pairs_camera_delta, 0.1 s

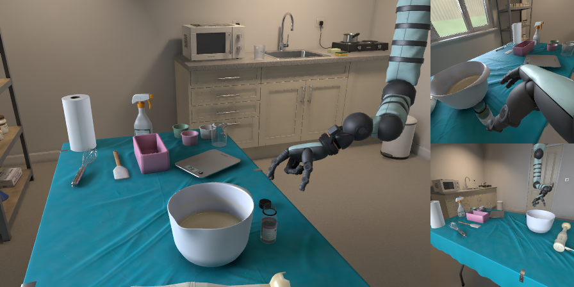R 194 100 956, -46 87 -18, -73 -25 64, 85, tips 15 -3 124, 25 97 126, 5 97 125, -11 40 66, -27 38 60. Base. Camera 606, -1 -93 -38

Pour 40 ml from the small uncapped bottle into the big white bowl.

position x=+0 y=+18 z=+7 grip=+1 thumb thumb_x=+0 thumb_y=+0 thumb_z=+0 index index_x=+0 index_y=+0 index_z=+0 middle middle_x=+0 middle_y=+0 middle_z=+0 ring ring_x=+0 ring_y=+0 ring_z=+0 little little_x=+0 little_y=+0 little_z=-1
